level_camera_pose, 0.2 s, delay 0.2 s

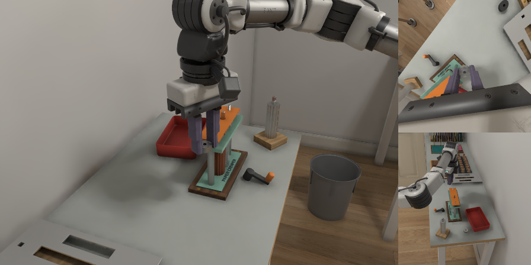R 3 304 502, 1 100 0, -79 1 -62, 23. Base. Camera 451, -1 49 87, 100 2 0
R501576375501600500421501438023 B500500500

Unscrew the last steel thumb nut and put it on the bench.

R498594364500600500402500519000
